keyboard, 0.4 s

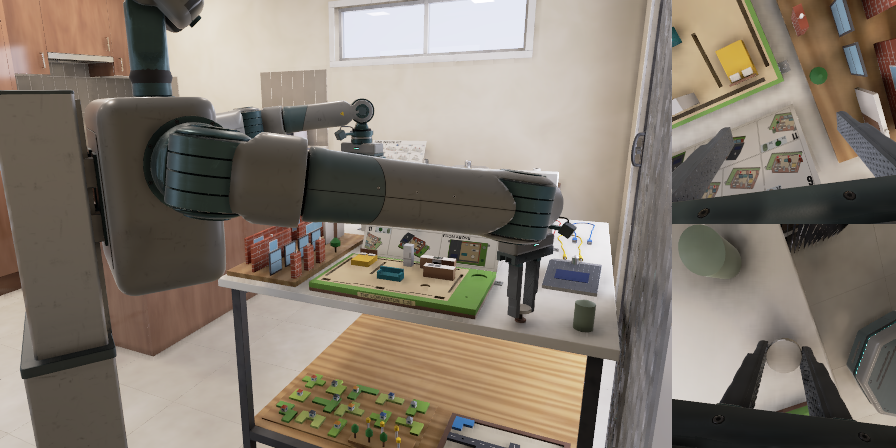R 397 458 1014, 0 100 0, -83 0 -55, 40. L 74 300 1496, 0 100 0, -75 0 66, 128. Base. Camera 478, 0 25 97, 100 2 0

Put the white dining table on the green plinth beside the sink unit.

R> a50 r42 w47 x10
